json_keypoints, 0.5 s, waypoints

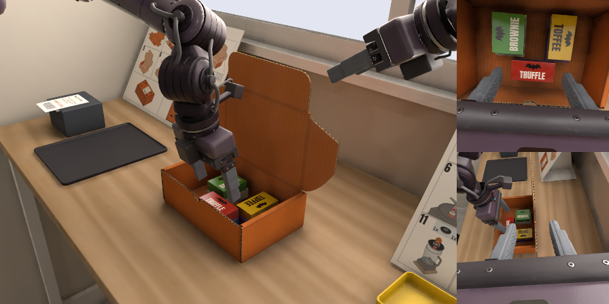R 523 -213 306, -1 82 -57, 100 2 1, 46. L 411 -49 82, 25 0 -97, 1 -100 1, 85. Base. Camera 38 -542 471, 56 69 -47, 78 -63 0
{"right": {"points": [524.3, -311.3, 375.0, 490.0, -213.7, 305.8, 556.3, -212.5, 306.4]}, "left": {"points": [381.3, -48.4, 198.3, 411.3, -101.4, 82.4, 410.4, 3.5, 81.7]}, "base": [0.0, 0.0, 0.000]}

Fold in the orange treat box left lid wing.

{"right": {"points": [524.1, -310.0, 375.3, 489.8, -212.6, 305.9, 556.2, -211.4, 306.4]}, "left": {"points": [368.2, 90.9, 237.1, 403.2, 22.6, 131.0, 433.8, 122.9, 128.4]}, "base": [0.0, 0.1, 0.000]}
